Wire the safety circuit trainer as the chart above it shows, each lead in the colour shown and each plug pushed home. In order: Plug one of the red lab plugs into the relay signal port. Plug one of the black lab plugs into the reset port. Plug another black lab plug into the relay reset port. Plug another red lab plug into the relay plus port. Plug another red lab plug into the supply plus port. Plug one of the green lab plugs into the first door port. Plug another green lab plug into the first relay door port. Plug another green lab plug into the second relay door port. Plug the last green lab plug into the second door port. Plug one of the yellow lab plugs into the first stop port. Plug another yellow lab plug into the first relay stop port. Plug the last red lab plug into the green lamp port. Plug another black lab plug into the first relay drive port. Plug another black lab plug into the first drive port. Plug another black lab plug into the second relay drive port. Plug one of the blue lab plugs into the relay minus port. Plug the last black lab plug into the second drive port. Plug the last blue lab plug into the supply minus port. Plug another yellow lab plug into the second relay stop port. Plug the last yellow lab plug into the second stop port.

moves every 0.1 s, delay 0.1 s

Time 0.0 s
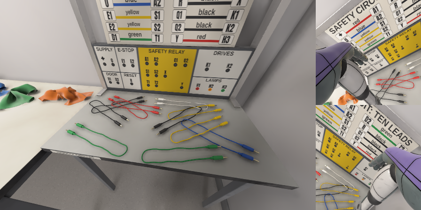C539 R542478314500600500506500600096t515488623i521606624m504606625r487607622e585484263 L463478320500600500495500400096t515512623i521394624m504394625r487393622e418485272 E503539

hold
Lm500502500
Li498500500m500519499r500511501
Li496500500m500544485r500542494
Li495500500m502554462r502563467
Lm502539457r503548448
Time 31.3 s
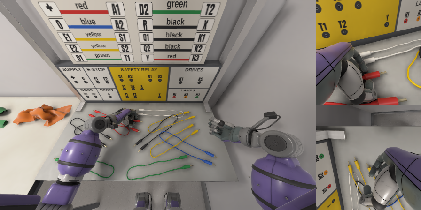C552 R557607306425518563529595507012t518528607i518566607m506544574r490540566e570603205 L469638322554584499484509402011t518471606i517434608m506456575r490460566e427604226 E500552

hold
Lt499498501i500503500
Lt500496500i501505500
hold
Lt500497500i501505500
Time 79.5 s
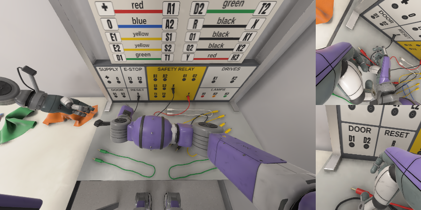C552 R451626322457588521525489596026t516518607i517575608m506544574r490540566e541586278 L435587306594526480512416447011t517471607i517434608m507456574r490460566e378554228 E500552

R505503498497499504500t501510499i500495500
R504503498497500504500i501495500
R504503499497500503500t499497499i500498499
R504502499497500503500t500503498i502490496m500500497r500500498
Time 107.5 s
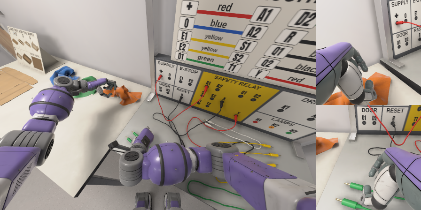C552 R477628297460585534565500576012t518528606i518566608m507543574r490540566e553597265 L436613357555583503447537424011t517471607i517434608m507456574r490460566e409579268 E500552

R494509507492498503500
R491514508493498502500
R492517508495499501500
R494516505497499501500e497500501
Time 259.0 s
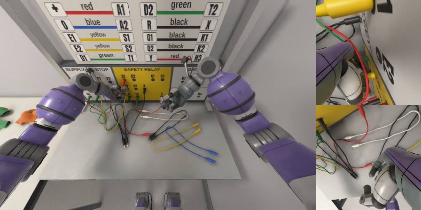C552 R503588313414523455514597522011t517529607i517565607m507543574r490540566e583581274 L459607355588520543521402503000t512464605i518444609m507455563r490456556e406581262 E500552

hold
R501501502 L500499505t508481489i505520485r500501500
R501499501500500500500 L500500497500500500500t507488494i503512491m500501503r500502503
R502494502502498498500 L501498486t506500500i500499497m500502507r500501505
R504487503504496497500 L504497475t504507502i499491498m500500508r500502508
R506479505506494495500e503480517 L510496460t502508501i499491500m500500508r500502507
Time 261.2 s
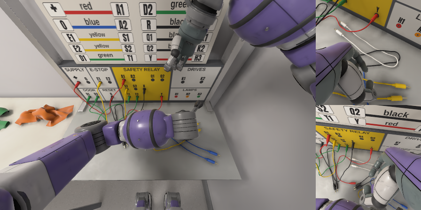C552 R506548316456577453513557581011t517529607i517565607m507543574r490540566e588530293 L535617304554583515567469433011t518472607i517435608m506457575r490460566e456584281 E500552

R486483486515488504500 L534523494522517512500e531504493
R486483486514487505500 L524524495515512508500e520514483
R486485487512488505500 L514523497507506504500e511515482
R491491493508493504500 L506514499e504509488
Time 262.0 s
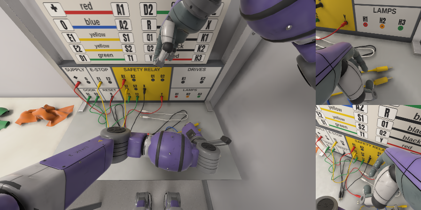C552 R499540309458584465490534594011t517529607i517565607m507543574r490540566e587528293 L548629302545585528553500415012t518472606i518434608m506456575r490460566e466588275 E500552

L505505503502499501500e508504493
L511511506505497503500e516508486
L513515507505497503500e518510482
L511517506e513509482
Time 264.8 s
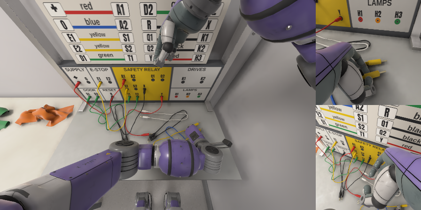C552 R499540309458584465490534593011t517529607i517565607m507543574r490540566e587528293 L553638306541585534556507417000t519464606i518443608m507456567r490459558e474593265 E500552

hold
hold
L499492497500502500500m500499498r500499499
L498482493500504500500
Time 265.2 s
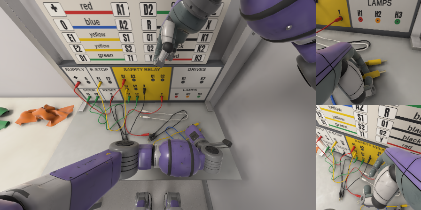C552 R499540309458584465490534593011t517529607i517565607m507543574r490540566e587528293 L553638306541585534556507417000t519464606i518443608m507456564r490458556e474593265 E500552

L496475488499508498500t501485491i504516490r500499499
L495474482497512497500t500489494i502512493m500499499r500499499e477499511
L493477477496515496500t500491495i502511494e472499511
L493483474494517495500t500488493i500513492e470499508
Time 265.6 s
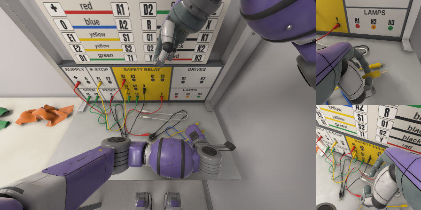C552 R499540309458584465490534593011t517529607i517565607m507543574r490540566e587528293 L551626297549584523541502409001t517465606i523444608m507455562r490456555e464593269 E500552

L493488472494519495500t503485491i499514491e469499506
L493492470495520496500t503484491i502515490r500500501e470498505
L492497469496520498500t503482489i503517488e472497504
L492500469498520499500t503480488i504518487e475496504
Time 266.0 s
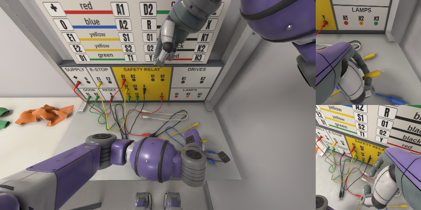C552 R499540309458584465490534593011t517529607i517565607m507543574r490540566e587528293 L549623284557582502513493401001t518465606i519444608m507455562r490456556e451593271 E500552

L492505469501520500500e478496504
L493509470503520500500e480496503
L493513471505519500500t503482489i504517488e482497501
L493517474505517500500i504518488e485498499
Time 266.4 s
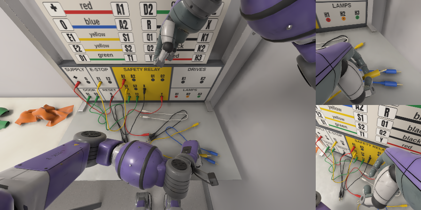C552 R499540309458584465490534593011t517529607i517565607m507543574r490540566e587528293 L545626270556582489484498401000t518464606i519444608m507455562r490456556e442591272 E500552

L494522478503514500500t502485491i503514491r500500499e487499498
L496523484501511500500t501489494i502511494
L498521489500507500500t501490495i502510495
L498518494499504500500t502491495i502509495
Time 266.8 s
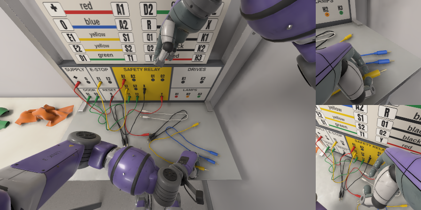C552 R499540309458584465490534593011t517529607i517565607m507543574r490540566e587528293 L544635263553583482468501405001t518465606i518444608m507455562r490456555e438591271 E500552

L499510498
L499504500t501491495r500500501
hold
hold
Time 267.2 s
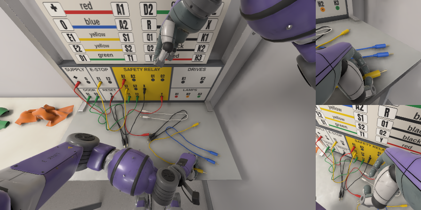C552 R499540309458584465490534593011t517529607i517565607m507543574r490540566e587528293 L543638262553583481466500406001t519465606i519443608m507455562r490456556e437592270 E500552

L500500500t500495498i500505497
Lt500500501i500501500r500500499
Lt500501500i500499500
L500497500t500502500i500499500
L500487499t500502500i500498499
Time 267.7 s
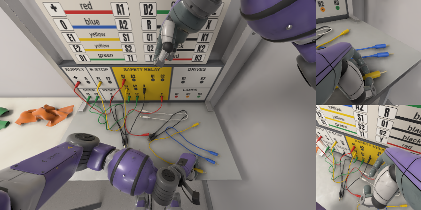C552 R499540309458584465490534593011t517529607i517565607m507543574r490540566e587528293 L543638262553583481466500406003t519466607i519442609m507455562r490456555e437592270 E500552

L500476502t500503501i500497500e502493509
L501472517499492500500t499506500i499492500m500501504r500502504e504493510
L503475534499484499500t499503500i499494500m500501506r500501505e508496507
L504486546498478499500m500500506r500501505e511500503
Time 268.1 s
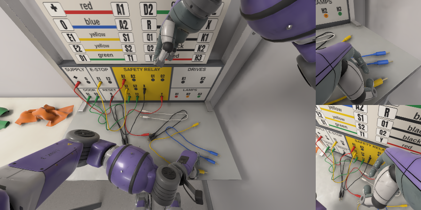C552 R499540309458584465490534593011t517529607i517565607m507543574r490540566e587528293 L544628267554582484474499404011t518471607i518436609m507455565r490458557e439590273 E500552

L505495552498475499500i500499499m500500506r500501506e515503500
L505501553499475500500m500501505r500501505e520505498
L505504554500474501500m500501504r500501504e524504498
L504505553501474502500e529502500
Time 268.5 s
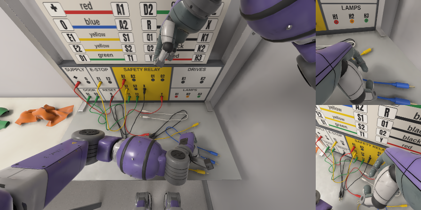C552 R499540309458584465490534593011t517529607i517565607m507543574r490540566e587528293 L545626290557582503509497400011t518471607i518434608m507456572r490459564e447591273 E500552

L504505551501475503500m500500502e533500501
L504505543501479504500r500500501e531499501
L504504533501484504500e527497501
L502502518501491503500
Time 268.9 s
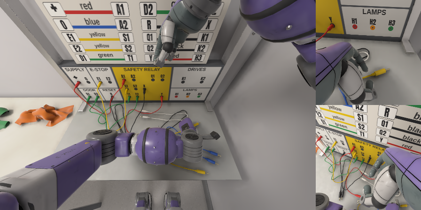C552 R499540309458584465490534593011t517529607i517565607m507543574r490540566e587528293 L547629310549584521541499409011t518471607i518434608m507456574r490459566e459590274 E500552

L500500507
hold
hold
L506506502
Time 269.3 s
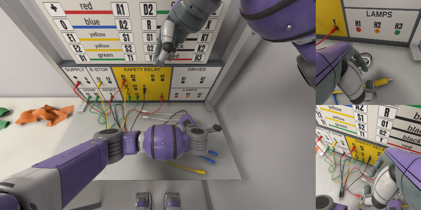C552 R499540309458584465490534593011t517529607i517565607m507543574r490540566e587528293 L547629314547585524546500411011t518471607i518434608m507456575r490459566e461590274 E500552

L511512504500501500500
L512516505
L510517504500501500500
L507516502
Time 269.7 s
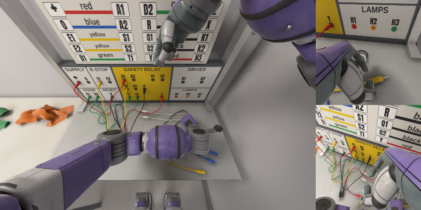C552 R499540309458584465490534593011t517529607i517565607m507543574r490540566e587528293 L550633315547585524545500411011t518471607i518434608m507456575r490459566e464590273 E500552

L503513501
L501508500
hold
Lt499501500
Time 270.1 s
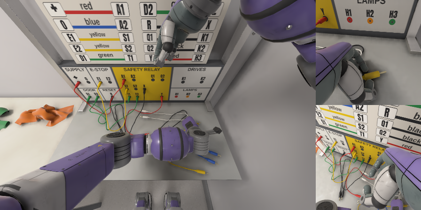C552 R499540309458584465490534593011t517529607i517565607m507543574r490540566e587528293 L553638316547585523545500410011t518471606i518434607m507456575r490459566e467591271 E500552

hold
Lt499498500i499502500
Lt499496501i500504501
hold
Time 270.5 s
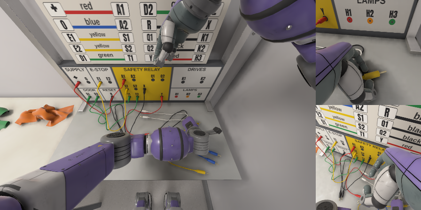C552 R499540309458584465490534593011t517529607i517565607m507543574r490540566e587528293 L553638316547585523545500410010t518471606i518435607m507456575r490459566e467591271 E500552

Lt500497500i501505500
L500502500500500500500i501505500
Lt499498500i500505500
Lt499498500i500505500
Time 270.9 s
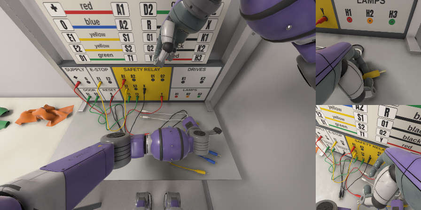C552 R499540309458584465490534593011t517529607i517565607m507543574r490540566e587528293 L553638316547585523544500410003t518467606i519441608m507456575r490459566e467591271 E500552

Lt500498499i501503499m500500499
Lt501489494i502511494m500500497r500500497
Lt502482490i504517489
Lt502480488i504518488m500500497r500500497
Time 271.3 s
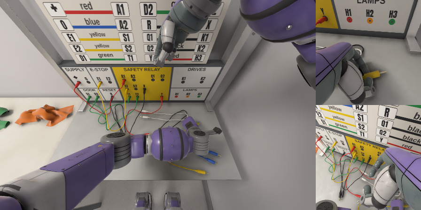C552 R499540309458584465490534593011t517529607i517565607m507543574r490540566e587528293 L553638316547585524545500410001t518466605i519444607m507456572r490459564e467591271 E500552

Lm500500497r500500497
Li504518488m500500497
Lm500500497r500500497
Lm500500497r500499497
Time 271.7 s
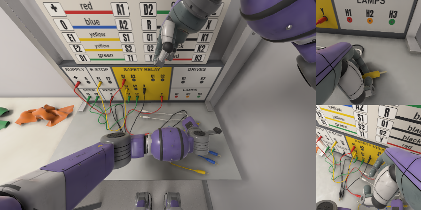C552 R499540309458584465490534593011t517529607i517565607m507543574r490540566e587528293 L553638316547585524544500410000t518465606i519443607m507456568r490459561e467591271 E500552

L499500499
L499492497500503500500m500500497r500499497e494497506
L499483493500506501500t502483490i504517489m500500497e489495510
L498477487500512501500t501487493i503514492m500500497r500499498e483494511
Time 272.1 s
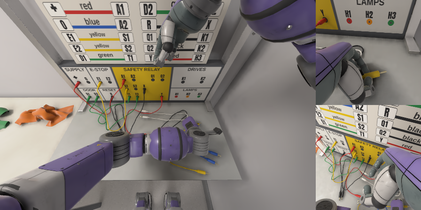C552 R499540309458584465490534593011t517529607i517565607m507543574r490540566e587528293 L552635314548585522541500409000t518465606i519443607m507456565r490458557e465590273 E500552

L496478481499517501500t501492496i502509495m500499498r500499498e477494510
L495483478499520501500t501490495i502511494r500499499e475493510
L496488476499521502500t501487493i502513492e476493510
L496493475499522502500t501485492i503514491e477492510
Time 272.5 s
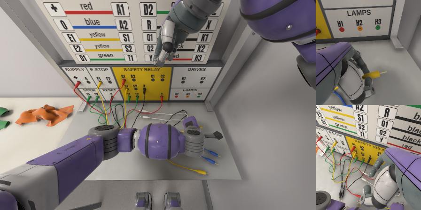C552 R499540309458584465490534593011t517529607i517565607m507543574r490540566e587528293 L551628306550586509518500402001t518465606i519443608m507455563r490457555e457588277 E500552

L496497475500522502500t502483490i503516489e478491509
L496501475500522502500t503481489i502518488
L496505475500523502500t503482489i503517489
L496509476500522501500i504518488
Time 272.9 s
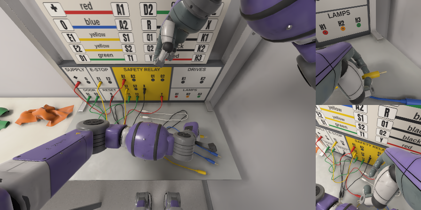C552 R499540309458584465490534593011t517529607i517565607m507543574r490540566e587528293 L549628293547588491481500402000t517465606i519443608m507455563r490457555e446584281 E500552

L496512477500521501500t503481488i504518487
L496515479500518501500e491493505
L497517484500514501500
L498518489500510501500
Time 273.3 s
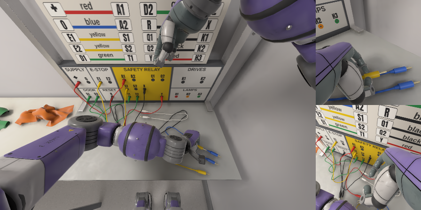C552 R499540309458584465490534593011t517529607i517565607m507543574r490540566e587528293 L547633284542589481457501410000t517465606i519443608m507455563r490457555e442582282 E500552

L499516494500506500500t503482489i503517488
L500510497t503487493i503513492m500499499
Lt502491495i501509495r500499499
Lt501490495i502511494
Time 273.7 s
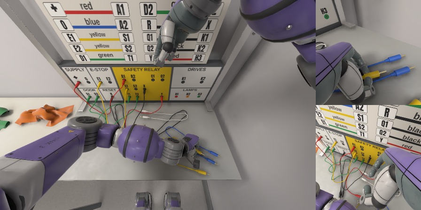C552 R499540309458584465490534593011t517529607i517565607m507543574r490540566e587528293 L547638282540589478451501413001t518465606i518443608m507454562r490456555e441583281 E500552

L500501500t501488494i503513493r500500501
R500501500 Lt501487493m500501501r500501501
R495505502499505503500 Lt501491496i502508495m500501503r500502503
R490510504499511505500 L500500500t500499500i500499498m500502507r500501505
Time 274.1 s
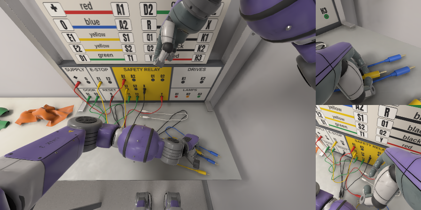C552 R498541309456583466492535594011t517529607i517565607m507543574r490540566e587529293 L547638282540589478451500413001t518465606i518443608m507455563r490457556e441583281 E500552

R485515505499516508500 Lt500506501i499492500m500501506r500503507
R482518506499519510500 L500497500t500508502i499491500m500501508r500502507
R482521507498521511500 L500487500t500508502i499492500m499500506r500501505
R484522507497522511500 L498476501t500504500i500498500r500500503e497489509
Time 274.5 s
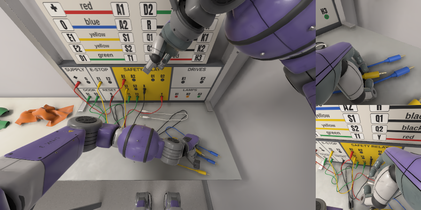C552 R490548313438575478512537592011t517529607i517565607m507543574r490540566e585535294 L547636282540589478451500413012t518472607i518434607m506457573r490460565e441582282 E500552

R487523507497523511500 L485469504497496500500t500500499e485484510
R490523506496522510500 L469469508493491500500m500500501e470483506
R494523505495522510500 L455476510490488500500e457484499
R497523505494522510500 L447485511489486500500e450485491
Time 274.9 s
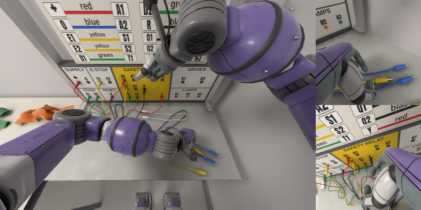C552 R485557316423563497535546581011t517529607i517565607m507543574r490540566e583543294 L535624284543587475461493408012t518472606i518434607m506457574r490460566e430575284 E500552

R501523506493522511500 L443491513489484499500e446485484
R503523505493522511500 L442495513489483499500e446484479
R505522505493521511500 L444498512490484499500e450482475
R507523505493522512500e498537487 L442498513491484498500e451479471
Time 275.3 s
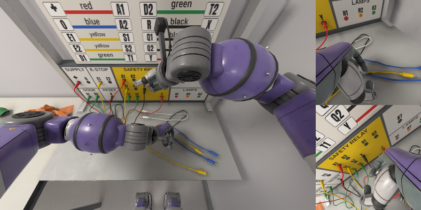C552 R486567319416551518549561562011t517529607i517565607m507543574r490540566e583553291 L511620290551582473484479404012t518472606i518434607m506457574r490460566e407568275 E500552

R509523504493521512500e495547481 L442499513492484498500e455477468
R510523503493520512500e493549477 L443499512493484499500e460475467
R512522504494521513500e492548472 L443497512495484500500e465473467
R513523504494521513500e487554464 L444498512496485500500
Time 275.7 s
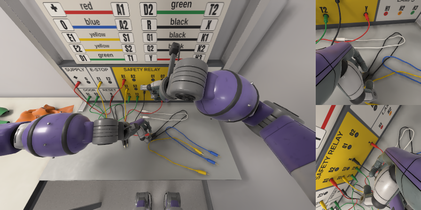C552 R490575321415539536552574542011t517529607i517565607m507543574r490540566e581569285 L489620294558578477504470405012t518472606i518434607m506457574r490460566e393561264 E500552

R514523503495520513500e482555456 L452498511497488500500
R515523503495520513500e480550451 L464498508498491501500
R518525503496520514500e480544447 L480499505499494501500
R521525503496521514500e480538444
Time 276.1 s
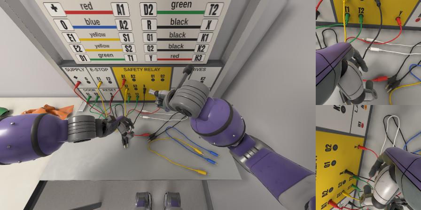C552 R498586324425525561543588517011t517529607i517565607m507543574r490540566e573595261 L470619299561578485520466408012t518472606i518434607m506457574r490460566e382550251 E500552

R524524502497520514500e482530444
R528525501498518513500e484523442
R535526497498514510500e487517441
R540523494498510506500e489510447
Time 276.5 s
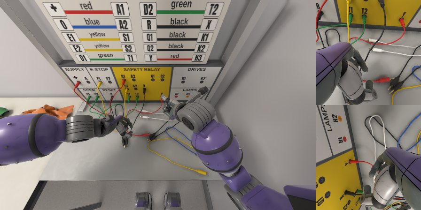C552 R511596325439516577529596503011t517529607i517565607m507543574r490540566e566606236 L470619299561578485521466408012t518472606i518434607m506457574r490460566e382550251 E500552

R537517493499503500500e493505461
R531510493499498496500e496502475
R517504495499497496500e498501489
hold
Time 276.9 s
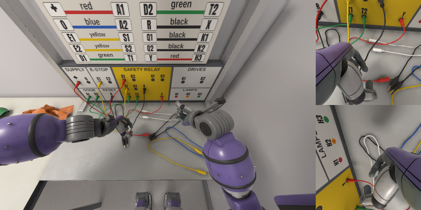C552 R523601322439518577531595501011t517529607i517565607m507543574r490540566e564607224 L470619299561578485521466408012t518472606i518434607m506457574r490460566e382550251 E500552

hold
hold
B500500499
B500501491
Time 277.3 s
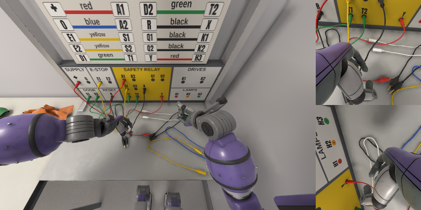C552 R523601322439519577531595501011t517529607i517565607m507543574r490540566e564607224 L470619299561578485521466408012t518472606i518434607m506457574r490460566e382550251 E500552

B500502475
B500503457
B500504444
B500505437
